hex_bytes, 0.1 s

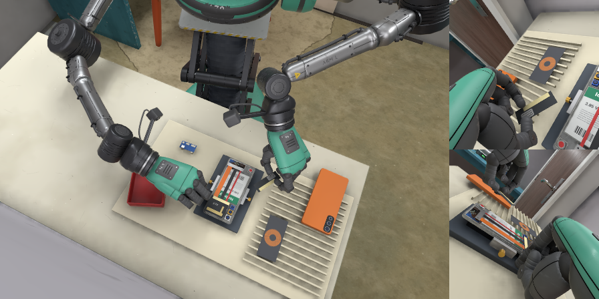R -34 694 223, 46 86 -22, 78 -51 -37, 0, tips 21 44 80, 17 48 124, 6 44 74, -10 40 67, -23 39 60. L 121 663 249, -11 99 -12, -52 5 85, 6, tips 18 -31 107, 18 -60 109, 6 -44 68, -10 -41 60, -22 -40 55. Base. Camera 720, 2 90 44, 100 -2 0

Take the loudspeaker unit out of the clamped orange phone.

800800800800800800FFF8008008008008008008008008008008008008008008007E77AC80F8597EF652FFF800800800800800800800800800800800800800800800800800800
